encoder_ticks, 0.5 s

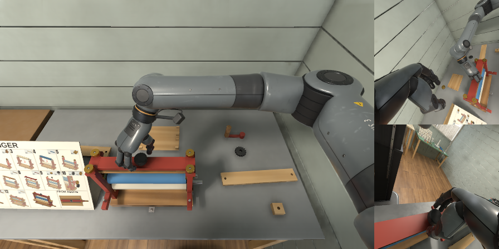R joints 79 27 -76 99 113 -64 -58, 390 141 294, 0 0 -100, -72 69 0, 49, tips 17 14 123, 26 79 125, 6 79 125, -13 41 67. L joints 87 137 -55 129 139 -72 -14, 375 351 608, 1 -1 -100, -82 57 -1, 37, tips 17 -20 124, 26 -74 125, 6 -74 125, -13 -40 67. Torso joints 782. Base. Head 0 50. Camera 126 1 772, 64 0 -77, 0 -100 0
2951,2360,1187,3178,3333,1321,1393,49,17,14,123,26,79,125,6,79,125,-13,41,67,3041,3607,1423,3518,3634,1231,1889,37,17,-20,124,26,-74,125,6,-74,125,-13,-40,67,782,0,0,2048,2047,2622

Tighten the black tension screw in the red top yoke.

2951,2359,1187,3176,3335,1318,1393,32,17,25,123,25,68,125,6,68,125,-13,41,67,3041,3608,1423,3518,3635,1231,1889,37,17,-20,124,26,-74,125,6,-74,124,-13,-40,67,782,0,0,2048,2047,2622
